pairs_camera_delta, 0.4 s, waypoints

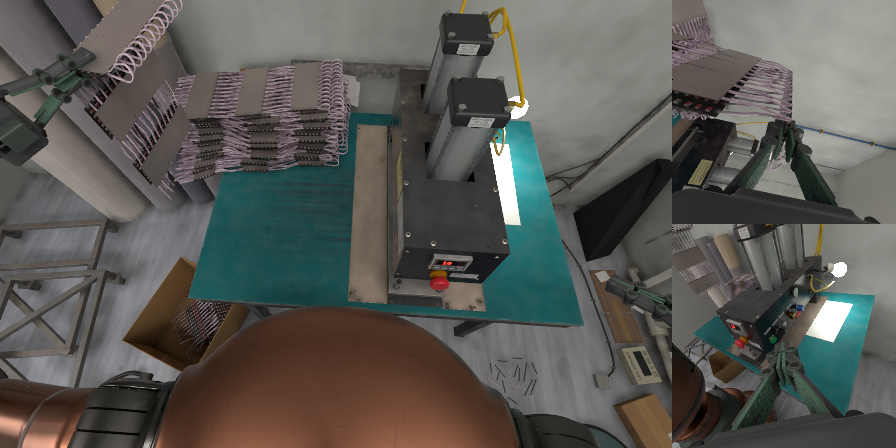R 493 110 567, -51 -40 76, 81 -52 27, 0. L -400 -254 521, 55 -75 35, -1 -43 -90, 6. Camera 1637, 0 -46 -89

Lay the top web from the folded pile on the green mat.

R: position x=+0 y=+1 z=+0 grip=+1 | L: position x=+30 y=+131 z=+94 rotation rx=-0.8 ry=-5.0 rz=-7.8 grip=-5
